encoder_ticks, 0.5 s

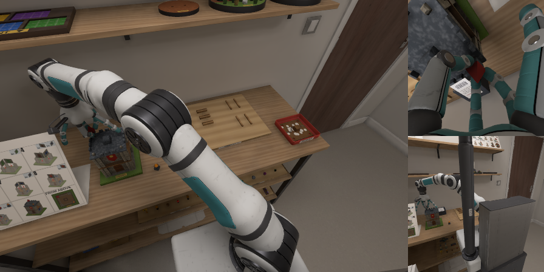R joints -39 43 57 -3 75 38, 605 431 187, 9 1 -100, 100 3 9, 21, tips 0 -19 146, 89 -29 145, 10 14 147, -11 15 146, -96 -31 142. Torso joints 624. Base. Head -18 49. Camera 16 166 716, 62 -20 -76, -30 -95 0
1601,2535,2702,2013,2906,2486,21,0,-19,146,89,-29,145,10,14,147,-11,15,146,-96,-31,142,624,0,0,2048,1847,2610

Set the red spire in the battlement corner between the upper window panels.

1600,2540,2713,2012,2892,2499,6,0,-10,142,89,-29,145,7,8,142,-9,8,142,-96,-31,142,624,0,0,2048,1848,2609
